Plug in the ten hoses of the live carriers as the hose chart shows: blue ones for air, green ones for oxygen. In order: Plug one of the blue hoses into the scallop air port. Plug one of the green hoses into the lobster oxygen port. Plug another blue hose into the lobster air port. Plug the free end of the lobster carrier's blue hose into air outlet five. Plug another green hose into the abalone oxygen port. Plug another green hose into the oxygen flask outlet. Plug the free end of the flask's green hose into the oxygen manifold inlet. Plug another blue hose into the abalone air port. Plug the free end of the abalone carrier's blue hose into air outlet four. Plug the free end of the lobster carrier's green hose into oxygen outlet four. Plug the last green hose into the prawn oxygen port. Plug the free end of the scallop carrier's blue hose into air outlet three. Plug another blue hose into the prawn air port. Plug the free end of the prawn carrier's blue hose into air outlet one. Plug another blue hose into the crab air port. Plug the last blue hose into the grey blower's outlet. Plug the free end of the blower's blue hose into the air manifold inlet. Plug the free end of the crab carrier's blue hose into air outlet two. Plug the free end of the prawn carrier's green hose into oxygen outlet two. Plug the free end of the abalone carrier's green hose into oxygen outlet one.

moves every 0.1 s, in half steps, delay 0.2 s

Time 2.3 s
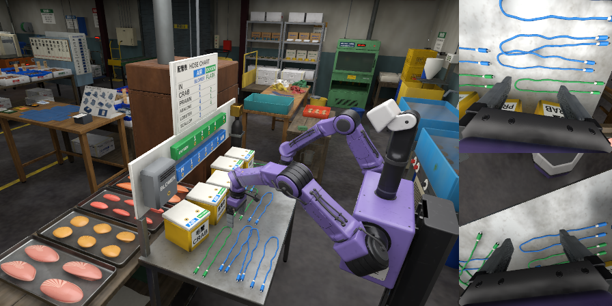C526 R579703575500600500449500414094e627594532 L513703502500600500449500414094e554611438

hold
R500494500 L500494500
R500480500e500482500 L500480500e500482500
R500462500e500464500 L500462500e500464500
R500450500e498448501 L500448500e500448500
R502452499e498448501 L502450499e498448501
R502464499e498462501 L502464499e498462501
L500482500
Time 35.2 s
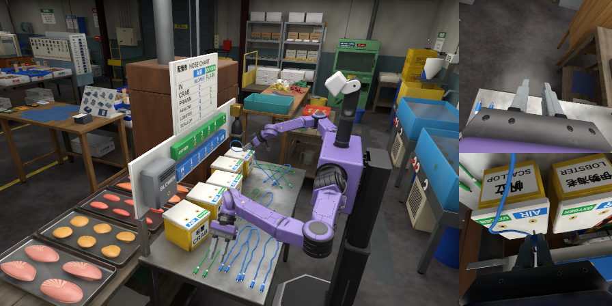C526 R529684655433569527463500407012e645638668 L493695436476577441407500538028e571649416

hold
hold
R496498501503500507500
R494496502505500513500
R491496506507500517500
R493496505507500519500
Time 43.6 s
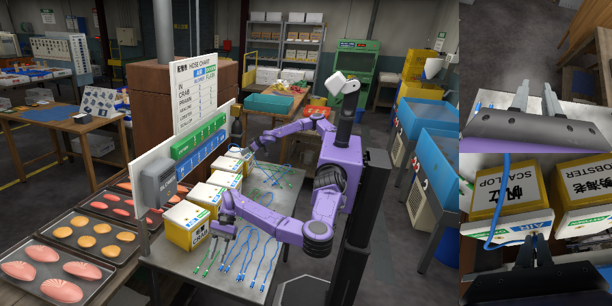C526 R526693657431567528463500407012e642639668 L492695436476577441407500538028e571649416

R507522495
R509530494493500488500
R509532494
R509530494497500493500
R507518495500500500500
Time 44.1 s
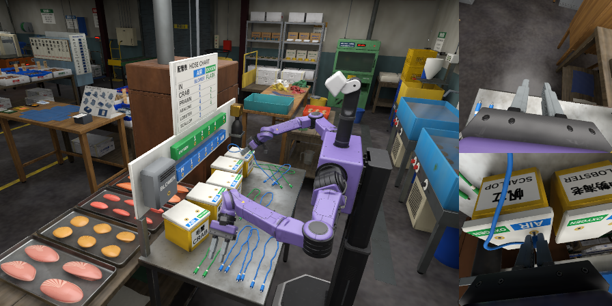C526 R526693656438574525463500407012e639637668 L493695436476577441407500538028e571649416

R507506495500500506500
R507504495500498506500
hold
hold
hold
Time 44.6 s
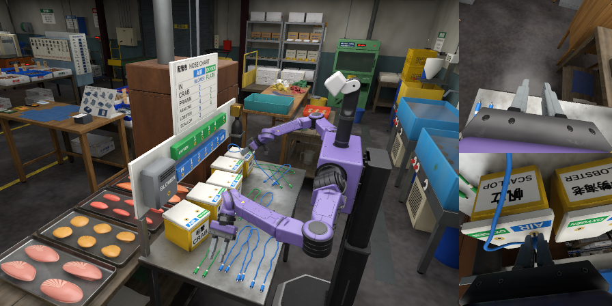C526 R526693656435571526463500407012e641638668 L492695436476577441407500538028e571649416

hold
R505494496e500504500
R505482496
R505468496
R503458497
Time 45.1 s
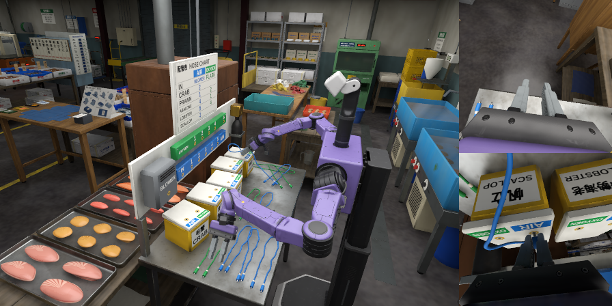C526 R527693656435571526463500407012e641638668 L492695436476577441407500538028e571649416

R502454499
R500460500
R500472500
hold
R500494500
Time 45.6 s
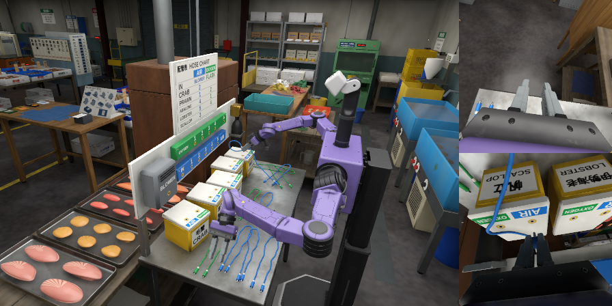C526 R527685656435572525464500407012e642637668 L492695436476577441407500538028e571649416

hold
hold
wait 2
R510500487500502500500
R524500469497506497500
R549510439486514486500
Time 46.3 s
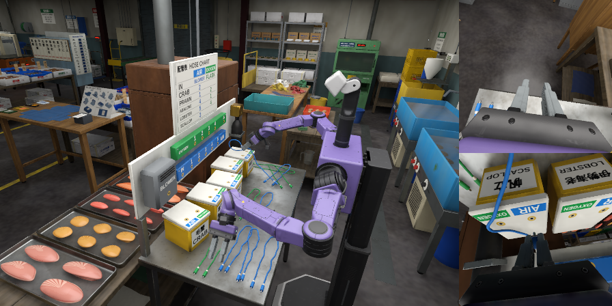C526 R527684656435572525464500407012e642636668 L492695436476577441407500538028e571649416

R573522414474526474500
R592538392464534463500
R604552378459540456500e468494496
R606564371455542453500
R607570369455542453500
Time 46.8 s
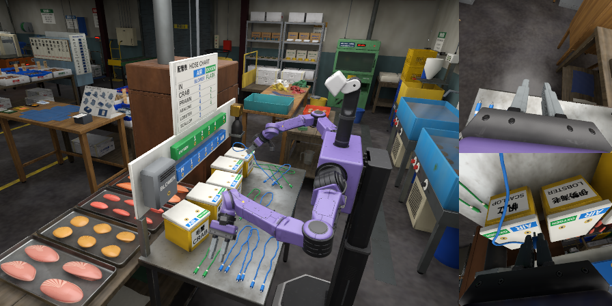C526 R537686644445580524453494412012e642635668 L493695436476577441407500538028e571649416

R603574370455542453500
R603578370456540455500
R599582370459540456500
R595586371459538458500
R589590374460536460500e456554492
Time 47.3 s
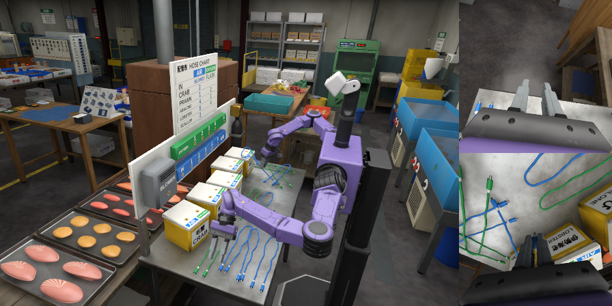C526 R557699619477597508428489431012e634636667 L492695436476577441407500538028e571649416

R586596375461534462500e461564490
R578600383465532467500e464576486
R570600394471526471500
R554590420479518480500
R537572446
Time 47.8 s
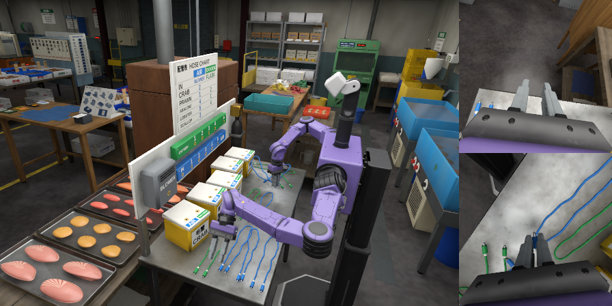C526 R574717595503599485412496453012e626645665 L492695436476577441407500538028e571649416

R521546472
hold
R503508497
R501506497500500500516
hold
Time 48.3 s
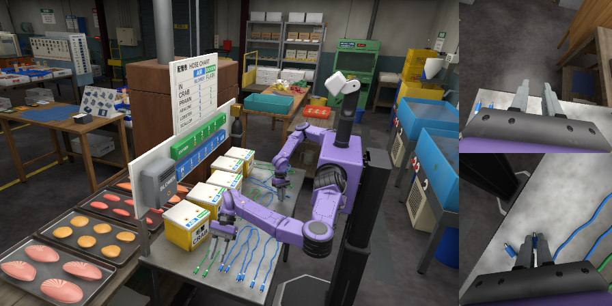C526 R582730584510597476408500461012e622654663 L492695436476577441407500538028e571649416

hold
hold
hold
hold
R501482502497500499500
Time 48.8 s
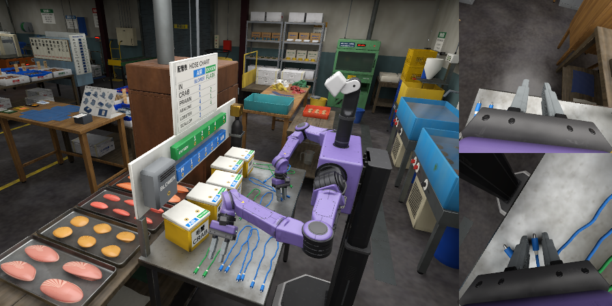C526 R582731584510597476408500461028e622654663 L492695436476577441407500538028e571649416

R500466504492502497500
R492450523473502487500
R483448543451504479500
R470452564432506471500
R466462570423508470500
R470476555432508476500
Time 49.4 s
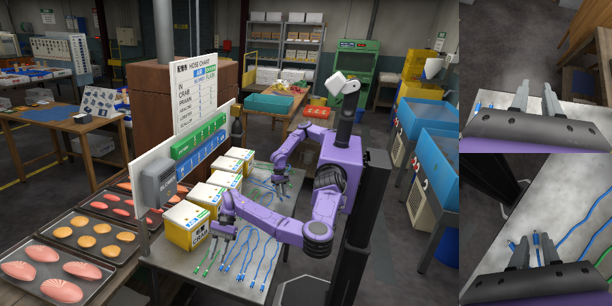C526 R581725586515593466408501461028e627652665 L492695436476577441407500538028e571649416

R480488532446506483500
R492496512468504489500
R498500501
hold
hold
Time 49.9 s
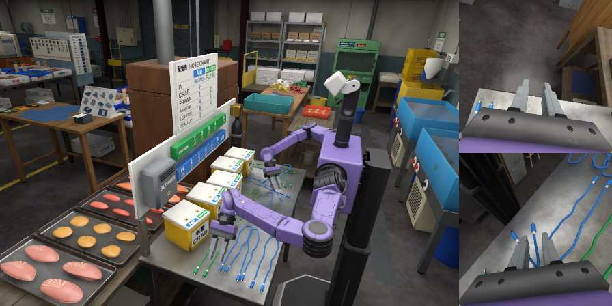C526 R576720596525568431406500465028e634654666 L492695436476577441407500538028e571649416

hold
R507500486
R516502470503500501500
R527508448510500504500
R531518438518498508500
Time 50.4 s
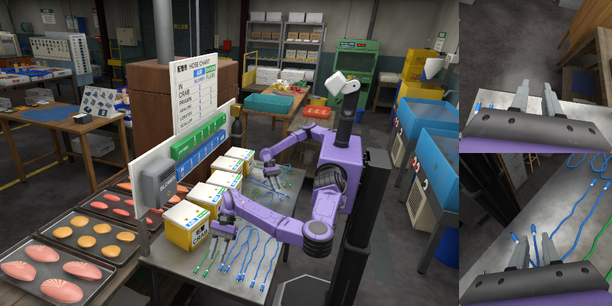C526 R576720595526566429406500466028e634655666 L492695436476577441407500538028e571649416

R527532444518498508500
R519542462513498506500
R509546484508500503500e493522494
R503542497
R499530503
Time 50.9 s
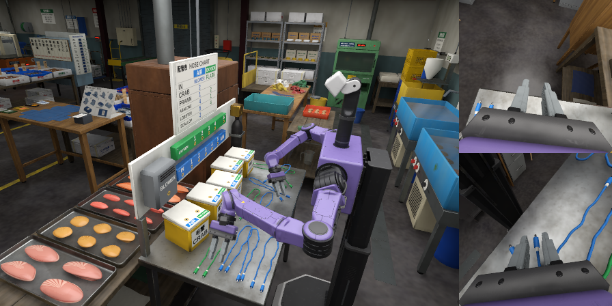C526 R581725585524573436406500465028e632656666 L493695436476577441407500538028e571649416

R501518502
R500508500
R499504498
R500502500
hold
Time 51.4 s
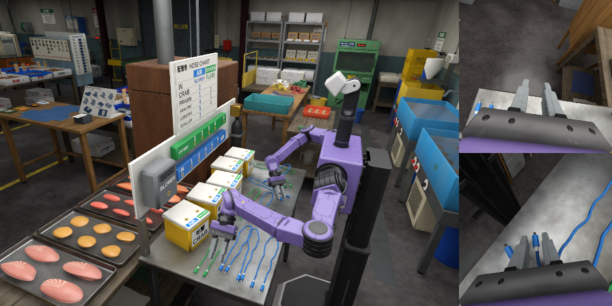C526 R581730585523574437406500465028e632658665 L492695436476577441407500538028e571649416

hold
R500502500500500500473
hold
hold
hold
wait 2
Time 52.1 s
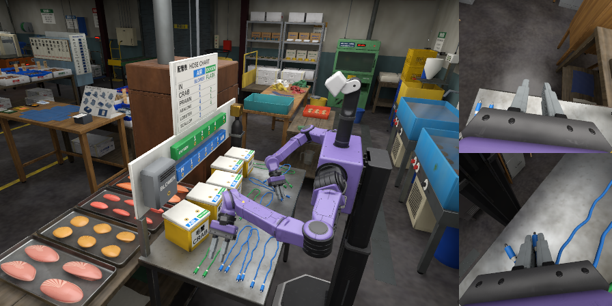C526 R582730585524574437406500465012e632659665 L493695436476577441407500538028e571649416

R500482500
R497460499502504499500
R492416501506512500500
R486380503511520500500
R481348506513526501500
R479334506515530500500
R480326504516530498500
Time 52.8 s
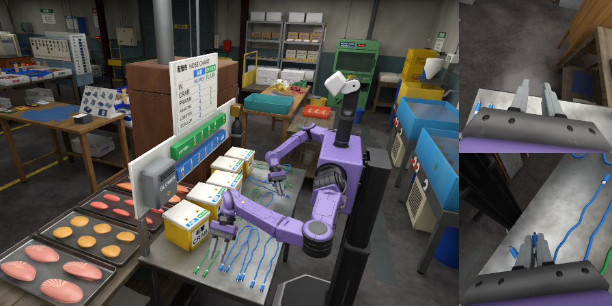C526 R580720585520576438405501470012e634654666 L492695436476577441407500538028e571649416

R480322504516532498500
R484322502516532498500
R486320502517532500500e492442497
R489320500515530500500e484440493
R493320499515530500500e477438490
